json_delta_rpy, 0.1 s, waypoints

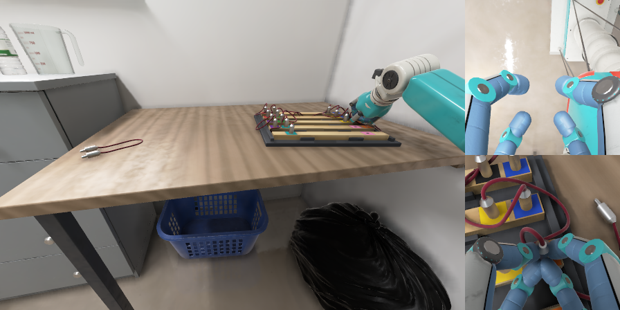R 603 -579 47, 66 -38 -64, -75 -38 -55, 2, tips 0 -11 120, 13 0 121, 0 4 116, -5 0 116. L 231 280 310, -17 0 -99, 70 -71 -12, 34, tips 0 24 123, 24 0 123, 0 -24 123, -24 0 123. Base. Head -14 29. Camera 165 -22 204, 85 -22 -48, -25 -97 0

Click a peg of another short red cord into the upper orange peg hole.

{"right": {"position": {"x": -0.9, "y": 0.5, "z": -8.9}, "rotation": {"roll": 0.4, "pitch": 0.7, "yaw": -0.1}, "grip": 0.00, "thumb": {"thumb_x": 1.0, "thumb_y": 24.0, "thumb_z": -17.0}, "index": {"index_x": -41.0, "index_y": 2.0, "index_z": -55.0}, "middle": {"middle_x": 0.0, "middle_y": -29.7, "middle_z": -33.1}, "ring": {"ring_x": 29.6, "ring_y": 0.0, "ring_z": -34.2}}, "left": {"position": {"x": 0.6, "y": -0.4, "z": -0.2}, "rotation": {"roll": 0.0, "pitch": 0.1, "yaw": 0.0}, "grip": 0.28, "thumb": {"thumb_x": 0.0, "thumb_y": 0.5, "thumb_z": -0.1}, "index": {"index_x": 0.0, "index_y": 0.0, "index_z": 0.2}, "middle": {"middle_x": 0.0, "middle_y": 0.3, "middle_z": 0.3}, "ring": {"ring_x": -0.6, "ring_y": 0.0, "ring_z": 0.7}}, "base": {"forward": 0.4, "left": 0.0, "turn_left": 0.0}}
